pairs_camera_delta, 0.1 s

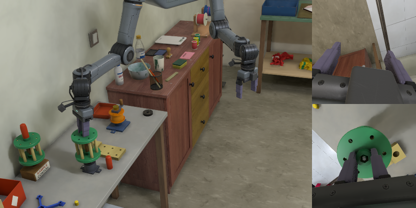R -314 120 1622, -4 90 43, -62 -36 70, 30. L 441 -59 1823, 7 87 49, -79 35 -50, 94. Base. Camera 1092, -7 -87 -49

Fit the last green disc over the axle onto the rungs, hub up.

R: position x=+1 y=+9 z=+5 rotation rx=-0.1 ry=+0.0 rz=-0.1 grip=-30 | L: position x=+0 y=+0 z=+0 | base forward=+0 left=+0 turn_left=+0.0
